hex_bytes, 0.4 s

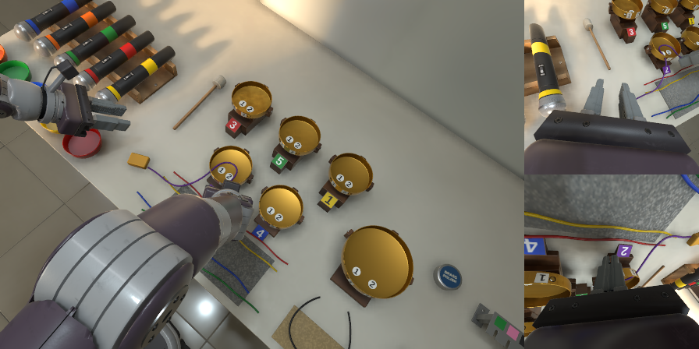R -19 705 248, -7 89 46, -97 -17 19, 2. L -251 641 402, 71 65 27, 36 -1 -93, 30. Camera 749, 9 91 40, 100 -10 0

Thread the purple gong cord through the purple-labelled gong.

9D27E475A87C90B7FBFFF800801800800800800AEC
